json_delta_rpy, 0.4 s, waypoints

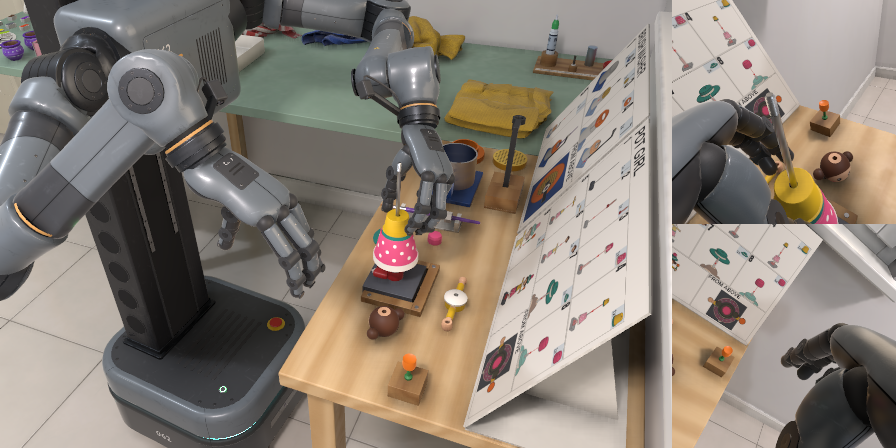R 508 -351 238, 0 0 -100, 100 0 0, 96, tips 17 -13 122, 29 106 123, 6 107 125, -18 107 121. L 568 -86 139, -20 -38 -90, -86 50 -1, 53, tips 17 -12 124, 27 -81 125, 6 -81 125, -13 -40 66. Base. Camera 836 -779 680, -39 70 -60, 88 47 -3

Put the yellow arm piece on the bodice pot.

{"right": {"position": {"x": -0.1, "y": 0.2, "z": 0.1}}, "left": {"position": {"x": 16.1, "y": 26.6, "z": 29.7}, "rotation": {"roll": 0.0, "pitch": 0.1, "yaw": -1.1}, "thumb": {"thumb_x": 0.1, "thumb_y": 0.4, "thumb_z": 0.0}, "index": {"index_x": 0.2, "index_y": -0.2, "index_z": 0.0}, "middle": {"middle_x": 0.0, "middle_y": -0.5, "middle_z": 0.0}, "ring": {"ring_x": -0.2, "ring_y": 0.1, "ring_z": 0.1}}, "base": {"forward": 0.2, "left": 0.0, "turn_left": 0.0}}
